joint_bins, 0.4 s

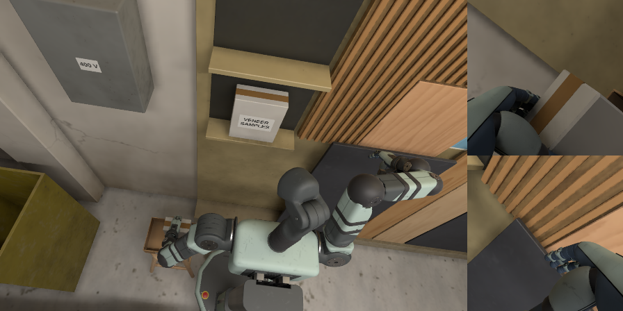R joints 162 -10 -73 107 -72 -30 -8, 393 -385 1329, 0 1 -100, 100 4 0, 81, tips 13 -10 103, 18 89 104, 3 90 105, -11 90 102. L joints 162 145 -36 48 -25 -22 -126, 249 404 612, 26 0 -97, -97 1 -26, 80, tips 13 10 103, 17 -85 104, 3 -80 107, -11 -80 103. Torso joints 841. Camera -154 218 2170, 51 -5 -86, 10 -99 12

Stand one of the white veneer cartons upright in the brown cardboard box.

128 128 128 128 128 128 128 255 128 128 128 128 128 128 128 128 128 128 128 128 128 128 128 128 128 128 128 255 128 135 125 128 122 127 128 121 128 128 122 128 128
